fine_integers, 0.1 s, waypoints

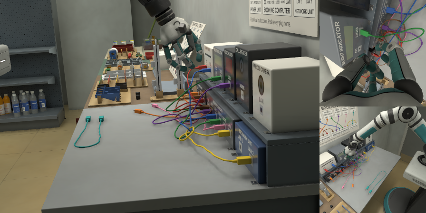R 707 292 189, 47 2 -88, -67 65 -35, 46, tips 0 28 101, 23 -7 147, 19 26 146, -19 26 146, -23 -8 147. Base. Camera 547 -1089 379, 3 97 -23, 100 -5 -7
70720,29231,18902,-11201,24295,-2623,4592,0,2815,10054,2295,-746,14702,1930,2599,14646,-1863,2647,14637,-2321,-758,14703,0,0,0

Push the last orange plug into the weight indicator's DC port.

69666,29779,19068,-8714,25420,-1912,4581,0,2773,9983,2293,-715,14776,1857,2650,14617,-1839,2611,14711,-2291,-738,14689,4,14,0
